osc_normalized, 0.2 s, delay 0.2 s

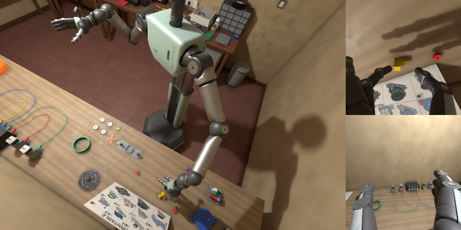R 513 -396 577, 98 19 -7, 20 -97 14, 126, tips 0 -75 145, 23 74 147, 0 74 147, -23 74 147. L 506 599 70, 33 -2 -94, 20 98 5, 50, tips 0 35 145, 23 -102 129, 0 -33 146, -23 -101 131. Base. Camera 623 587 1153, -40 -33 -86, -77 63 12

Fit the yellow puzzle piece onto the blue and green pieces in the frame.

[-0.002, -0.001, 0.001, 0.000, 0.000, 0.000, -1.00, 0.000, 0.000, 0.000, 0.000, 0.000, 0.000, 0.000, 0.000, 0.000, 0.000, 0.000, 0.000, 0.004, 0.001, -0.003, -0.006, -0.004, 0.007, 0.20, 0.000, 0.000, 0.000, 0.000, 0.000, 0.000, 0.000, 0.000, 0.000, 0.000, 0.000, 0.000, 0.000, 0.000, 0.000]
